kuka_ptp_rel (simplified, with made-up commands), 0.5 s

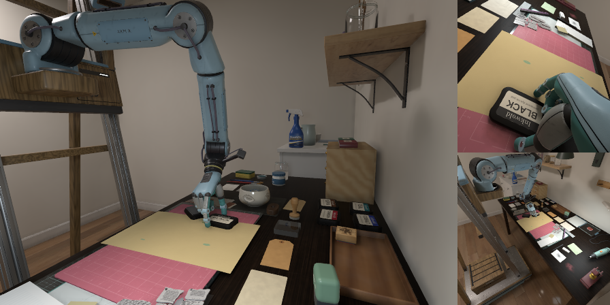R joints -11 84 26 99 91 -64 25, 628 83 24, 21 -2 -98, -10 -99 0, 51, tips 15 1 124, 15 92 125, 6 44 74, -10 40 66, -22 39 59. Torso joints 846. Camera 943 -510 307, -41 90 -13, 91 41 -3

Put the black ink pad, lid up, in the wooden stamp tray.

PTP_REL {A1 2.82, A2 0.43, A3 2.00, A4 -3.48, A5 4.97, A6 -0.59, A7 -11.09}
GRIP(51.4)
